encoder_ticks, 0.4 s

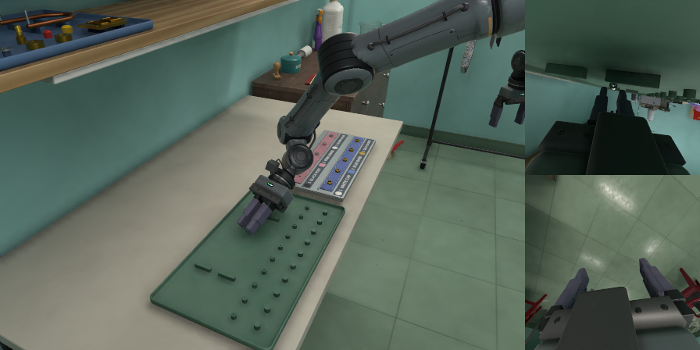R joints 17 1 3 84 -1 -101 -2, 526 -268 75, 0 0 -100, 0 -100 0, 94. L joints 48 56 -100 56 -81 -41 51, 231 705 34, -46 72 -51, -84 -54 0, 20. Torso joints 510. Base. Camera -502 835 627, 83 -19 -52, -23 -97 -1
2237,2055,2081,3007,2033,901,2029,94,2596,2688,907,2682,1121,1585,2630,20,510,0,0,2048

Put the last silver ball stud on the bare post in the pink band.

2236,2055,2081,3007,2033,901,2029,94,2587,2672,906,2657,1138,1590,2617,20,510,0,0,2048
